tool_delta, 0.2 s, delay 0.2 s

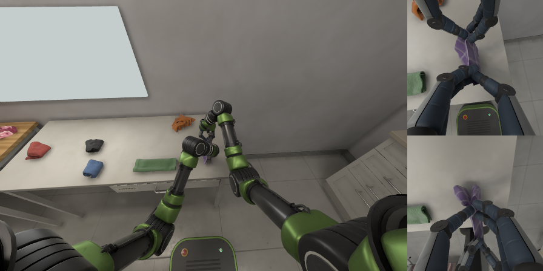R 22 651 541, 1 100 0, 100 -1 7, 0, tips 0 -10 146, 12 4 147, -12 5 147. L 30 649 453, -1 84 55, 99 10 -14, 0, tips 0 2 144, 12 -2 146, -12 -9 146. Base. Head -3 49. Camera 1600, 0 75 66, 100 0 0

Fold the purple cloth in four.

R506540503503500500500t500517491i500487494m500486493 L513538506494502496500t500488494i500511495m500510496 B500500500 E499501
